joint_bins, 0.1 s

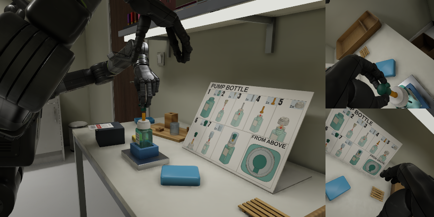R joints 156 68 -92 104 -79 104 -143, 394 -348 360, 0 0 -100, 100 0 0, 96, tips 15 -12 123, 21 106 124, 4 106 125, -13 107 122, -28 104 102. L joints 111 17 -75 89 111 -70 -15, 444 -89 207, 0 -5 -100, 1 100 -5, 15, tips 15 -30 125, 24 -61 125, 6 -60 125, -10 -43 56, -22 -42 51. Torso joints 180. Base. Camera 175 -870 347, 39 90 -19, 92 -40 -1

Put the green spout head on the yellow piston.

128 128 128 128 128 128 128 255 128 128 128 128 128 128 128 128 128 128 128 128 128 128 128 128 125 128 123 131 124 125 0 128 128 128 128 128 128 128 128 128 128 128 128 128 128 128 128 128 128 128
